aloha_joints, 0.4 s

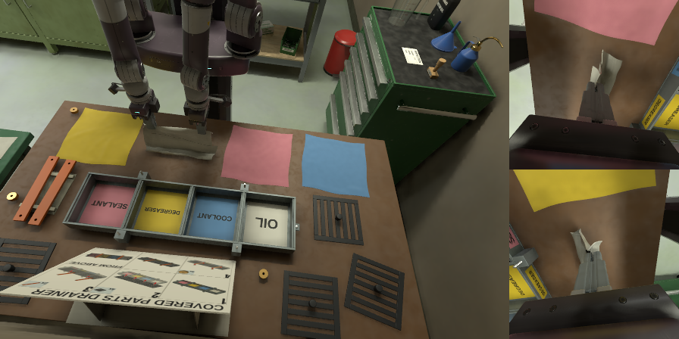R joints -19 11 47 106 1 16 -72, 339 -93 106, 1 1 -100, -100 0 -1, 2. L joints -21 17 37 113 0 13 -69, 336 84 108, 1 0 -100, 100 1 1, 2. Torso joints 804. Base. Camera 916 264 812, -53 2 -85, -9 99 8
[-0.362, 0.291, 0.638, 1.969, 0.008, 0.235, -1.209, 0.02, -0.330, 0.185, 0.813, 1.856, 0.011, 0.276, -1.255, 0.03, 0.804, 0.000, 0.000, 0.000]

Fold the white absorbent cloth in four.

[-0.365, 0.152, 0.550, 2.032, 0.004, 0.405, -1.202, 0.01, -0.331, 0.048, 0.715, 1.925, 0.005, 0.445, -1.248, 0.03, 0.804, 0.000, 0.000, 0.000]
